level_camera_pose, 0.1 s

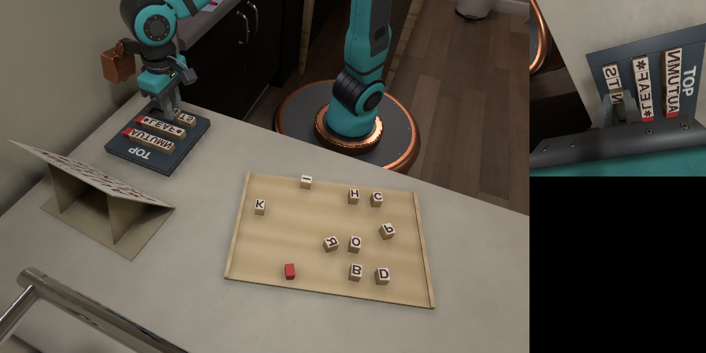R -208 536 611, 0 100 0, -42 0 -91, 21. Camera 1363, 1 79 61, 100 -2 0
R448634403500600500458500409021

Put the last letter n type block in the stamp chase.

R448636403500600500458500409000
